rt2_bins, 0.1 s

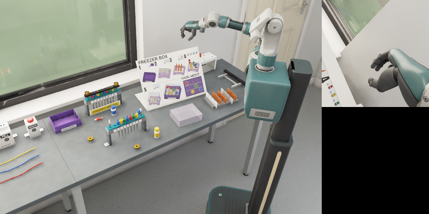R 474 -565 314, 29 -22 -93, 92 -20 33, 25, tips 15 27 124, 24 67 125, 7 67 125, -10 40 66, -22 39 59. Base. Camera 221 1261 1163, 18 -78 -61, -97 -23 1

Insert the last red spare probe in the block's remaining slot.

0 120 111 122 136 137 130 188 128 128 128 128 128 128 128 128 128 128 128 128 128 128 128 128 128 128
